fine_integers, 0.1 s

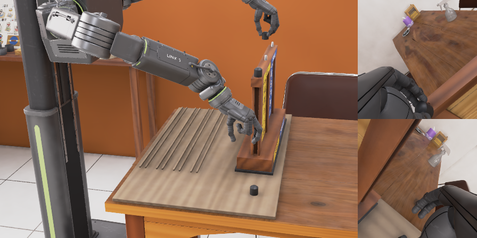R 618 -255 919, 6 0 -100, 100 2 6, 42, tips 12 12 105, 20 66 106, 5 67 106, -9 34 56, -18 33 50. L 611 180 1106, 0 0 -100, -100 -2 0, 14, tips 12 -23 105, 21 -49 106, 5 -52 105, -9 -36 47, -18 -35 43. Base. Camera 828 -1475 1479, -28 88 -38, 96 29 -3
61775,-25471,91880,21728,22143,646,4191,1236,1210,10482,1995,6611,10554,499,6710,10567,-859,3398,5551,-1805,3286,5019,61095,18009,110565,-22376,22037,-69,1428,1199,-2339,10486,2068,-4876,10564,526,-5177,10494,-868,-3604,4672,-1825,-3476,4264,0,0,0

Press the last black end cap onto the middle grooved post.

64381,-28581,86080,21987,22215,278,4253,1244,1197,10482,1991,6596,10552,522,6717,10595,-864,3407,5504,-1780,3299,5002,63113,18043,110282,-22283,21947,-172,33,1523,-4226,9892,1804,-3759,10141,503,-4605,10293,-896,-3542,4711,-1782,-3437,4305,0,1,2
